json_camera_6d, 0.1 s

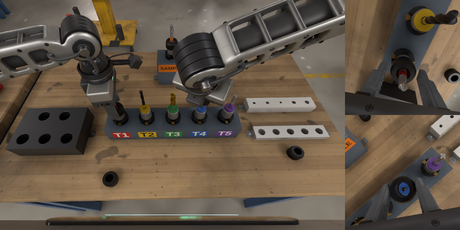R 83 -52 444, 23 12 97, 89 39 -26, 41. L -163 -24 478, 0 54 84, 15 83 -54, 52. Base. Head 0 57. Camera 518, 0 -54 -84
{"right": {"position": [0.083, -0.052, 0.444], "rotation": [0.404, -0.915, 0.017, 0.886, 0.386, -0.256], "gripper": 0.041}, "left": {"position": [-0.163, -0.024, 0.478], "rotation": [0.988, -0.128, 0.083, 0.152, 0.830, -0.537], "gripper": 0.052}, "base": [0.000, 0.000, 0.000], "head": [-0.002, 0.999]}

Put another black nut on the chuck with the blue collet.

{"right": {"position": [0.083, -0.038, 0.466], "rotation": [0.405, -0.914, 0.016, 0.886, 0.388, -0.255], "gripper": 0.031}, "left": {"position": [-0.163, -0.024, 0.478], "rotation": [0.988, -0.127, 0.082, 0.151, 0.830, -0.537], "gripper": 0.052}, "base": [0.000, 0.000, 0.000], "head": [-0.001, 0.997]}
